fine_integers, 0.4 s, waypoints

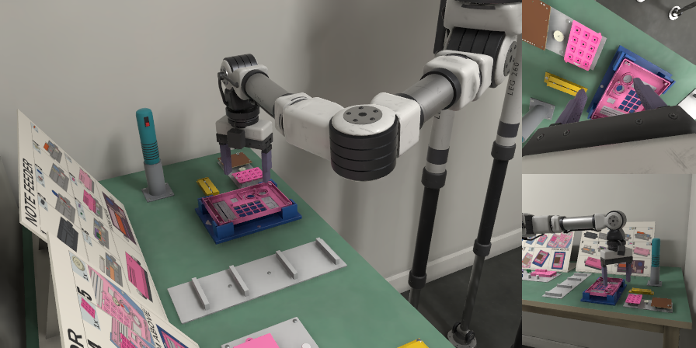R 586 -273 70, 0 0 -100, -54 84 0, 84. Base. Camera 1020 557 581, -43 -76 -48, -86 51 -5
58594,-27311,7017,-8889,30115,-36,8400,0,0,0

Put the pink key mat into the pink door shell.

56314,-30862,6772,-15712,27251,-168,8400,-15,-1,2
